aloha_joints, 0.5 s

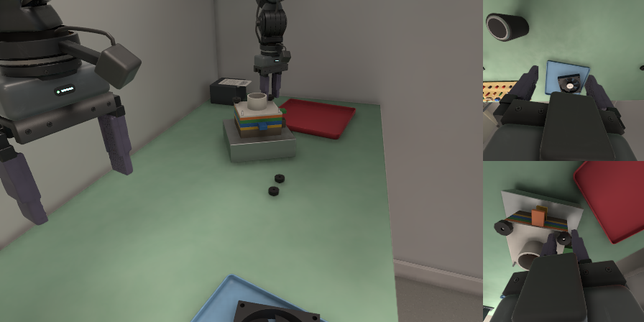R joints 64 60 -92 107 -69 -20 159, 388 -318 151, 0 0 -100, -43 -90 0, 32. L joints -59 87 42 139 -80 -14 135, 251 390 269, 0 0 -100, 0 -100 0, 94. Torso joints 745. Base. Camera -49 531 453, 47 -73 -50, -84 -54 -2
[-1.024, 1.512, 0.733, 2.419, -1.399, -0.238, 2.353, 1.00, 1.110, 1.042, -1.607, 1.864, -1.206, -0.343, 2.781, 0.34, 0.745, 0.000, 0.000, 0.000]

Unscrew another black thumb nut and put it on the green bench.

[-1.024, 1.512, 0.733, 2.419, -1.399, -0.238, 2.353, 1.00, 1.109, 1.041, -1.608, 1.862, -1.204, -0.344, 2.779, 0.21, 0.745, 0.000, 0.000, 0.000]
